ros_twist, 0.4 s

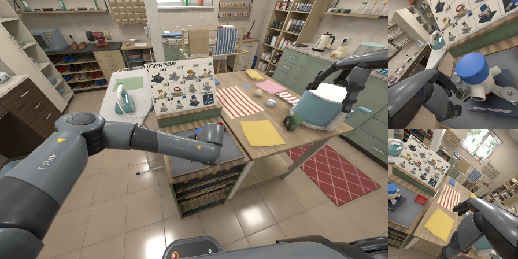R 421 -435 418, 0 0 -100, 100 0 0, 96, tips 17 -13 122, 29 106 123, 6 107 125, -13 40 67. L 498 -38 103, 0 0 -100, -70 -71 0, 29, tips 17 -24 124, 25 -68 124, 6 -70 124, -13 -40 66. Base. Head -6 46. Camera 131 -8 619, 70 -8 -71, -11 -99 0

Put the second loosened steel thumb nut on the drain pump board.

right_twist: {linear: {x: 0.003, y: 0.001, z: -0.001}, angular: {x: 0.00, y: 0.00, z: 0.00}}
right_gripper: {position: 0.096}
right_thumb: {thumb_x: 0.000, thumb_y: 0.000, thumb_z: 0.000}
right_index: {index_x: 0.000, index_y: 0.000, index_z: 0.000}
right_middle: {middle_x: 0.000, middle_y: 0.000, middle_z: 0.000}
right_ring: {ring_x: 0.000, ring_y: 0.000, ring_z: 0.000}
left_twist: {linear: {x: 0.029, y: -0.018, z: -0.001}, angular: {x: 0.01, y: 0.01, z: -1.07}}
left_gripper: {position: 0.028}
left_thumb: {thumb_x: 0.002, thumb_y: -0.004, thumb_z: 0.000}
left_index: {index_x: 0.000, index_y: 0.002, index_z: 0.000}
left_middle: {middle_x: 0.000, middle_y: 0.004, middle_z: 0.000}
left_ring: {ring_x: 0.000, ring_y: 0.000, ring_z: 0.000}
cmd_vel: {linear: {x: 0.000, y: 0.000}, angular: {z: 0.000}}
head: {pan: 0.00, tilt: 0.00}
